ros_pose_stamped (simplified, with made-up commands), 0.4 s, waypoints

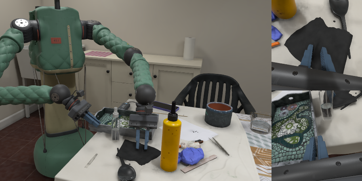R 949 -37 40, 55 61 -57, 74 -67 0, 7. L 1165 70 17, 47 -31 -83, -56 -83 0, 21. Camera 1851 -341 514, -83 46 -32, 47 88 3
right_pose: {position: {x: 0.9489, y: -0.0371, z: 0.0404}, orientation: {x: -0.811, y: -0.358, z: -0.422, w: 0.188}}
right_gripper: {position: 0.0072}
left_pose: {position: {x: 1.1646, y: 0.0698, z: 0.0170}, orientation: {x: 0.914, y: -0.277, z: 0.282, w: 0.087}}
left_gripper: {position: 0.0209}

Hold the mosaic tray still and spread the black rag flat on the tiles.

right_pose: {position: {x: 0.9484, y: -0.0367, z: 0.0406}, orientation: {x: -0.810, y: -0.363, z: -0.421, w: 0.188}}
right_gripper: {position: 0.0044}
left_pose: {position: {x: 1.1648, y: 0.0695, z: 0.0163}, orientation: {x: 0.915, y: -0.277, z: 0.282, w: 0.086}}
left_gripper: {position: 0.0069}
